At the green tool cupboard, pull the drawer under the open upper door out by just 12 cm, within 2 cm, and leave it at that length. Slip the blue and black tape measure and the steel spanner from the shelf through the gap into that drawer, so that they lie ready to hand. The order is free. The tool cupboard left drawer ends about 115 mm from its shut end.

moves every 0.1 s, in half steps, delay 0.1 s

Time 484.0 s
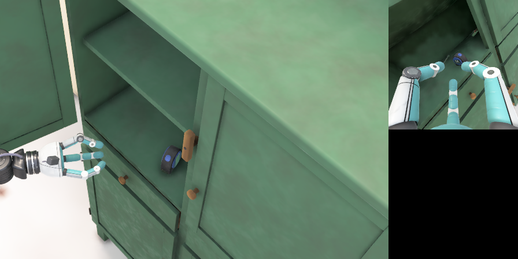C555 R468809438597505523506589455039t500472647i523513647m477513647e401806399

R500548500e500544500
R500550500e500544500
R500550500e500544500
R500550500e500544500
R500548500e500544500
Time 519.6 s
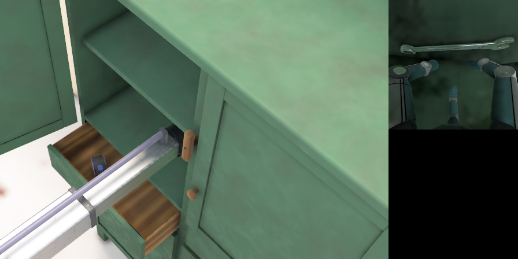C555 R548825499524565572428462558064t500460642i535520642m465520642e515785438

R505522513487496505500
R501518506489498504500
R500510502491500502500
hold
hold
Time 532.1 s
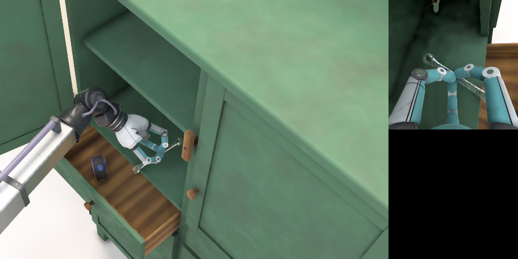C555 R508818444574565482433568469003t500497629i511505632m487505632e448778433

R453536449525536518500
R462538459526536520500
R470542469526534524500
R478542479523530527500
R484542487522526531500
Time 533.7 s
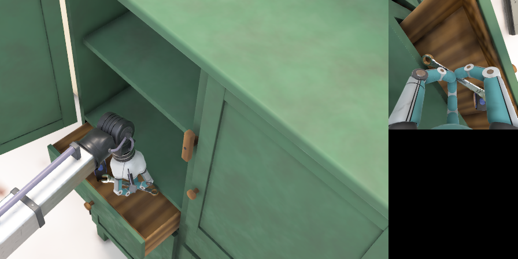C555 R493838432521597490406523526003t500497629i511505632m488505632e464778419

hold
hold
hold
R500504500
R500514500e502514498
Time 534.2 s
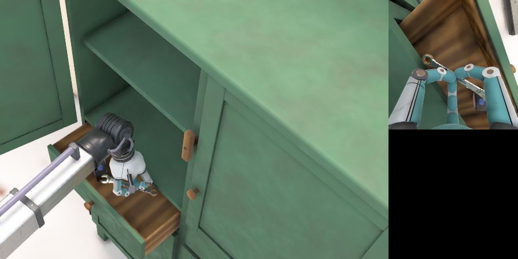C555 R493839432521597490406523526003t500497629i511505632m488505632e464779418

R500530500e502530498
R500544500e502540498
R500556500e505546497
R500558500e505546497
R500556500500500500500e502544498
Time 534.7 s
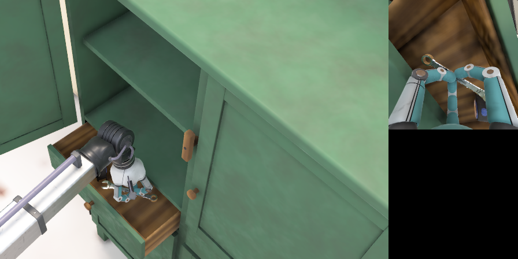C555 R493849432520597491406522526003t500497629i511505632m488505632e465789418

R500554500e502544498
R500556500e500544498
R500556500e500544500
R500554500e500544500
R500544498e496544501
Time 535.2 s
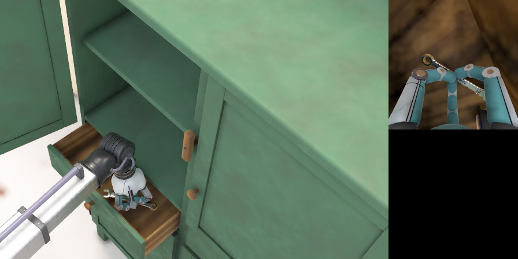C555 R493862432520598491406521526003t500497629i511505632m488505632e465802418

R500530500e496532501
hold
hold
hold
hold
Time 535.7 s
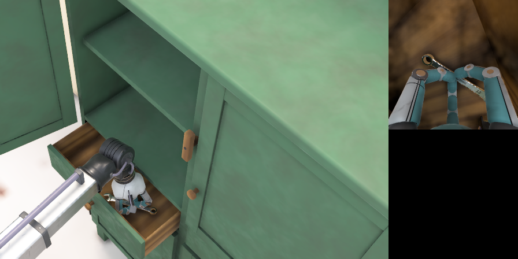C555 R493866432521597491406522526003t500496629i511505632m488505632e464806418

hold
Rt500496502i497500498m503501498
Rt500490503i501503499m499503499
Rt500486504i504504500m497504500
Rt500487503i505504500m496504500
Rt500491501i504503500
Rt500497500
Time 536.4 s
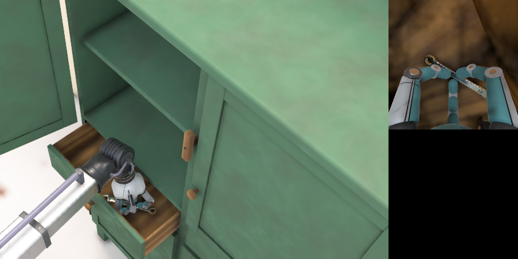C555 R493866432521597491406522526020t500481633i516509632m484509632e464806418

hold
Rt500501500
hold
Rm501500500
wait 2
R500496500
R500488500e498488500
R500474500e498476500
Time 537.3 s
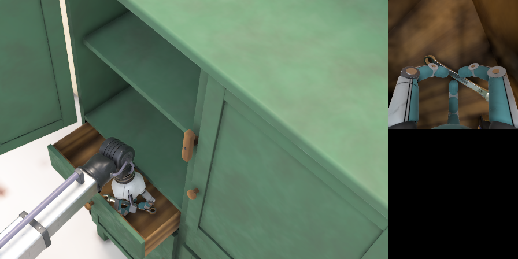C555 R493865432521597491406522526021t500481633i517510632m484510632e464805418

R500462500e498462500
R498450500e496456501
R498440500e493456503
R500440500e494456501
R500444500e498456500
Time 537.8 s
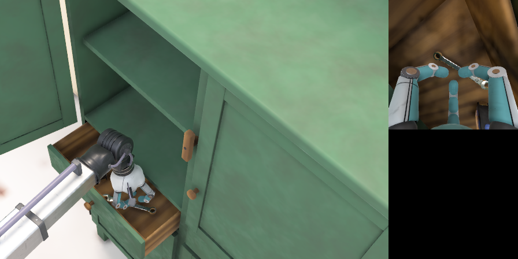C555 R493852432522597490406524526021t500481633i517510632m484510632e464793418

R500444498e500456500
R500442498e498456500
R500444500e500456500
R500444500e500456502
R500444500e500456500
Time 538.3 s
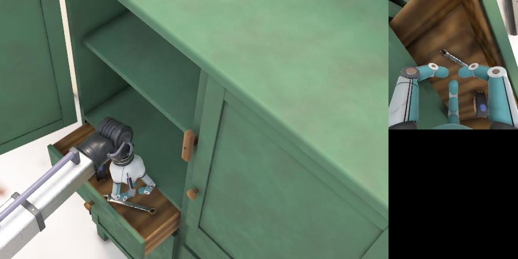C555 R493839432522597490406524526021t500481633i517510632m484510632e464781418

R500446500e500456500
R500456500e504456499
R500470500e504470499
hold
hold
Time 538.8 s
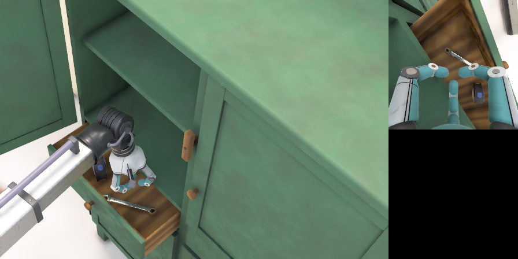C555 R493832432521597491406522526021t500481633i517510632m484510632e464772418

R490500490499500496500t500499500m499500500
R480496479497500493500t500495500i504502500m496502500
R466492468494500489500t500492500i507504500m493504500
R459490461493500486500t500490500i509505500m490505500
R453488453493500484500t500489502i510506502m489506502
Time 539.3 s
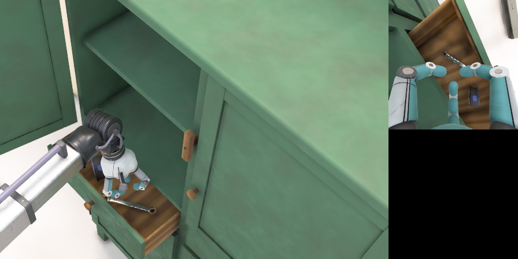C555 R486830424529595487408532525038t500472633i523514632m477514632e454772413

R451486451494500482500t500489506i510506506m489506506
R453486453493500484500t500489509i510506510m490506510
R456486458493500486500t500489511i510506512m490506512
R464488468494500489500t500489508i510506509m490506509
R474492476496500491500t500489505i510505505m491505505
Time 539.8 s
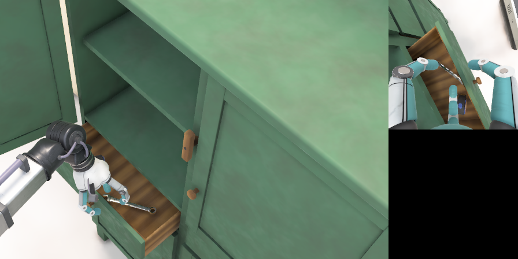C555 R475827414541589482413544522071t500457645i538522645m462522645e436772404

R488496489t500489502i510505502m491505502
R496498497t500488500i510506500m490506500
R500500500t500488500i510506500m490506500
Rt500488500i510506500m489506500
Rt500489500i510506500m489506500
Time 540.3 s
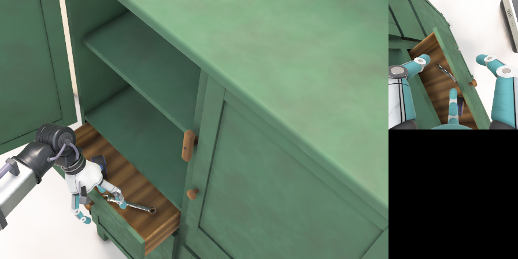C555 R474826412543588481414546522105t500439647i552530647m448530647e434772403

Rt500489500i510506500m490506500
Rt500489499i510506499m490506499
Rt500488499i510506499m490506499
Rt500492500i510506499m490505499
Rt500494500i507504500m493504500
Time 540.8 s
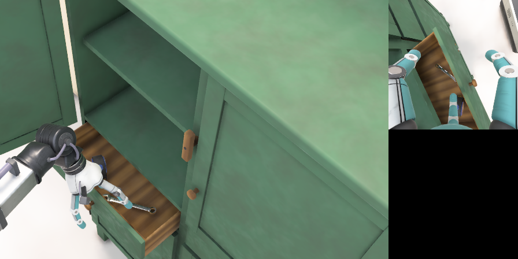C555 R474826412543588481414546522141t500421646i568539646m432539646e434772403

Rt500497500
Rt500498500
hold
hold
hold
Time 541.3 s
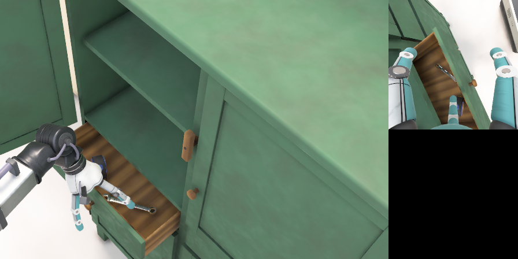C555 R474826412543588481414546522142t500418647i571541647m428541646e434772403

hold
hold
hold
hold
hold
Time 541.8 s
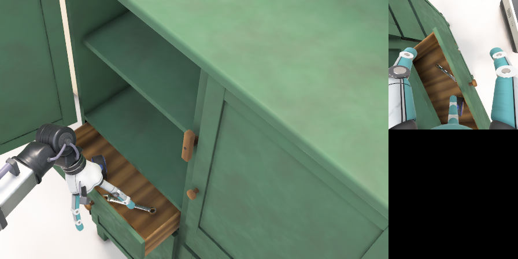C555 R474826412543588481414546522142t500418647i571541647m428541646e434772403

done
